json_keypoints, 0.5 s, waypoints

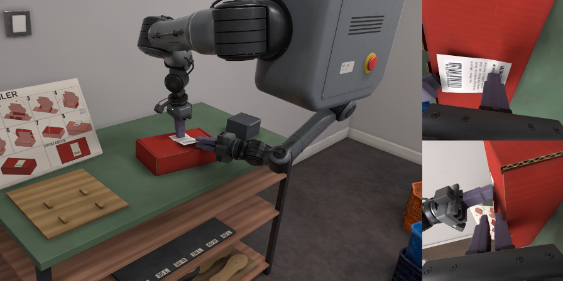R 438 -35 90, 91 41 -8, -9 1 -100, 13. L 538 -25 84, -2 -13 -99, 99 -11 0, 0. Base. Camera -528 834 707, 66 -63 -42, -66 -75 9
{"right": {"points": [328.7, -84.7, 99.4, 439.0, -35.1, 106.6, 436.1, -34.8, 74.2]}, "left": {"points": [540.3, -9.2, 203.0, 548.0, -26.2, 84.1, 528.1, -23.9, 84.1]}, "base": [0.0, 0.0, 0.000]}

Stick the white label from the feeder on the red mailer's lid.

{"right": {"points": [266.5, -133.2, 129.0, 378.5, -83.9, 154.5, 372.1, -83.2, 84.7]}, "left": {"points": [539.7, -8.7, 197.7, 548.0, -26.1, 78.9, 527.9, -23.7, 78.8]}, "base": [0.0, -0.1, 0.000]}
